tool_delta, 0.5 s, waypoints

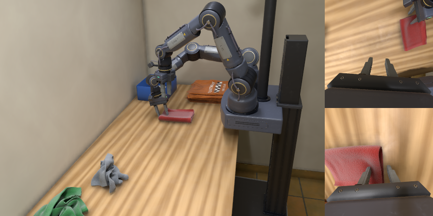R -38 789 1642, 23 97 -7, -93 24 27, 46. L -9 556 1397, 0 100 0, 63 0 78, 36. Base. Camera 809, -2 41 91, 100 5 0

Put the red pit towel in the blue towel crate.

R500500503499500500493 L500500500 B500500500
